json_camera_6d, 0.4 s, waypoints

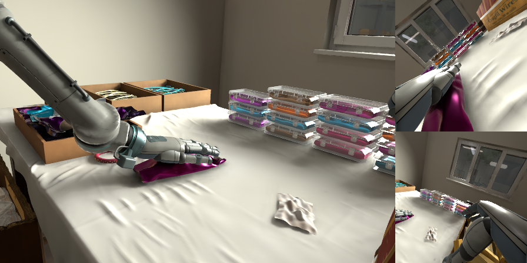R 162 -48 206, -13 66 74, 68 -48 55, 93, tips 15 -10 122, 21 103 119, 4 105 123, -13 105 119, -28 101 98. L -33 108 650, 28 84 48, -82 46 -34, 26, tips 55 -104 74, 27 -140 92, 4 -150 97, -18 -142 93, -40 -120 81. Camera 1001, 4 -95 -31
{"right": {"position": [0.162, -0.048, 0.206], "rotation": [-0.717, -0.576, 0.393, 0.685, -0.476, 0.552], "gripper": 0.093, "thumb": [0.015, -0.010, 0.122], "index": [0.021, 0.103, 0.119], "middle": [0.004, 0.105, 0.123], "ring": [-0.013, 0.105, 0.119], "little": [-0.028, 0.101, 0.098]}, "left": {"position": [-0.033, 0.108, 0.650], "rotation": [0.507, 0.293, -0.810, -0.816, 0.465, -0.343], "gripper": 0.026, "thumb": [0.055, -0.104, 0.074], "index": [0.027, -0.140, 0.092], "middle": [0.004, -0.150, 0.097], "ring": [-0.018, -0.142, 0.093], "little": [-0.040, -0.120, 0.081]}}

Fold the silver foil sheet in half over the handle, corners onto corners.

{"right": {"position": [0.162, -0.048, 0.206], "rotation": [-0.717, -0.576, 0.393, 0.685, -0.476, 0.552], "gripper": 0.093, "thumb": [0.015, -0.010, 0.122], "index": [0.021, 0.103, 0.119], "middle": [0.004, 0.105, 0.123], "ring": [-0.013, 0.105, 0.119], "little": [-0.028, 0.101, 0.098]}, "left": {"position": [-0.032, 0.116, 0.655], "rotation": [0.507, 0.293, -0.810, -0.816, 0.466, -0.343], "gripper": 0.027, "thumb": [0.057, -0.103, 0.074], "index": [0.027, -0.140, 0.092], "middle": [0.004, -0.150, 0.097], "ring": [-0.018, -0.142, 0.092], "little": [-0.039, -0.120, 0.082]}}
